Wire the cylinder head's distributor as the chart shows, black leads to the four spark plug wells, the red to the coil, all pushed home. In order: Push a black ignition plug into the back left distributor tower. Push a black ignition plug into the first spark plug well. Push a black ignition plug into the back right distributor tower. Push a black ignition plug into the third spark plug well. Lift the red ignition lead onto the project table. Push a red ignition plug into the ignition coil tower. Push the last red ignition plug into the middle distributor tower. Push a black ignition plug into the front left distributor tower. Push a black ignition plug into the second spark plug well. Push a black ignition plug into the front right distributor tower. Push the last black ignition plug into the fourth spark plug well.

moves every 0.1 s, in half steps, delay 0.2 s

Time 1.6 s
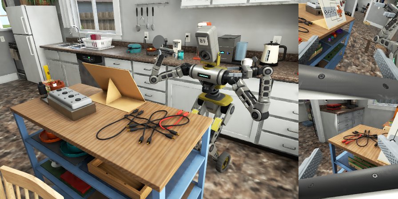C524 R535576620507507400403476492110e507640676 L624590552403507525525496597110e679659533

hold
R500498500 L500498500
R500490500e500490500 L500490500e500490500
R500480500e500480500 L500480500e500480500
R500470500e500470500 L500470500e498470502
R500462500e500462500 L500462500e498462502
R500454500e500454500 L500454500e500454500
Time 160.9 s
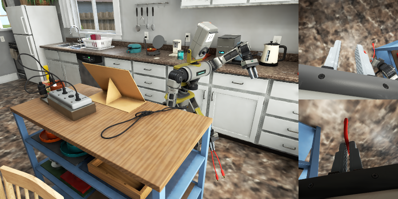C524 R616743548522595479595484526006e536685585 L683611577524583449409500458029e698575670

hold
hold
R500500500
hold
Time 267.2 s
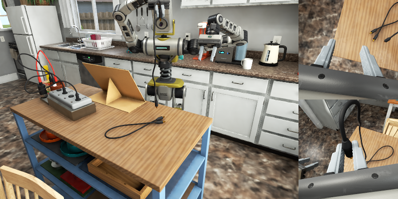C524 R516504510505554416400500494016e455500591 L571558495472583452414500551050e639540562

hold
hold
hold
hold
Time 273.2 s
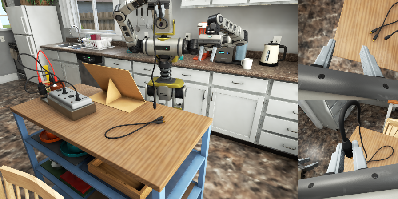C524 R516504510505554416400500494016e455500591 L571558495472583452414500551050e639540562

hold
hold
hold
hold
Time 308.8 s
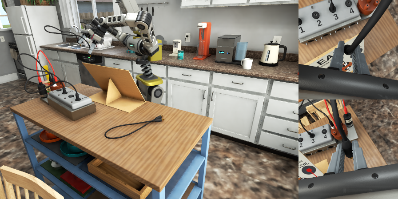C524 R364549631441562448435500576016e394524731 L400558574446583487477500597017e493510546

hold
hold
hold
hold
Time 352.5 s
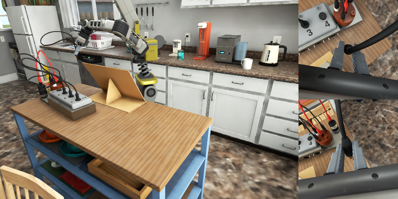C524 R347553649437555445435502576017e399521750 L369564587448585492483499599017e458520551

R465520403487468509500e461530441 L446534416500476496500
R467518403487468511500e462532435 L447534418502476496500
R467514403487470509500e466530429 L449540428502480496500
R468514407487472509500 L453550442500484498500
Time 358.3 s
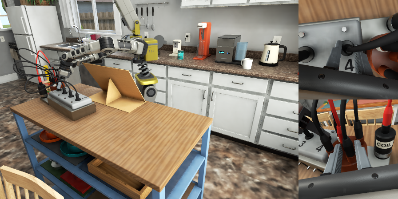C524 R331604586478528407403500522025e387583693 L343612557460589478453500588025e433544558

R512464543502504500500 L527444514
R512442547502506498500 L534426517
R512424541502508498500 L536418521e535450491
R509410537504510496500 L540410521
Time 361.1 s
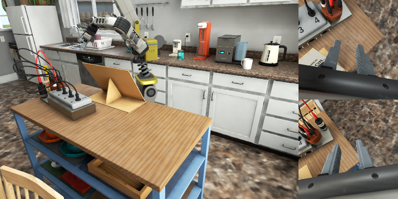C524 R353549665432562461450500587031e410513756 L378558602444583498496500600031e461517553

hold
hold
hold
hold
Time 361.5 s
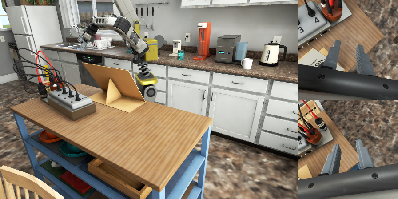C524 R353549665432562461450500587031e410513756 L378558602444583498496500600031e461517553

hold
hold
hold
hold
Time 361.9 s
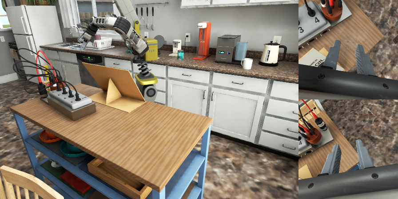C524 R353549665432562461450500587031e410513756 L378558602444583498496500600031e461517553

done
